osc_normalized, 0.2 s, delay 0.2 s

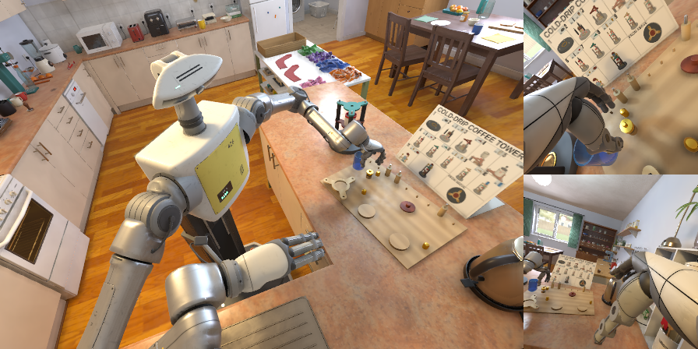R 410 -167 417, 18 61 -77, 74 43 52, 104, tips 9 -10 133, 25 112 135, 7 113 135, -11 113 131. L 512 526 93, -1 0 -100, -76 -65 1, 57, tips 13 -15 134, 26 -88 135, 7 -88 135, -11 -43 71. Base. Camera 529 -396 927, -40 58 -71, 88 45 -13

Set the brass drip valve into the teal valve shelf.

[0.000, 0.000, 0.000, 0.000, 0.000, 0.000, -1.00, 0.000, 0.000, 0.000, 0.000, 0.000, 0.000, 0.000, 0.000, 0.000, 0.000, 0.000, 0.000, -0.001, -0.003, -0.006, 0.005, -0.001, -0.007, -0.10, 0.000, 0.000, 0.000, 0.000, 0.000, 0.000, 0.000, 0.000, 0.000, 0.000, 0.000, 0.000, 0.000, 0.000, 0.000]
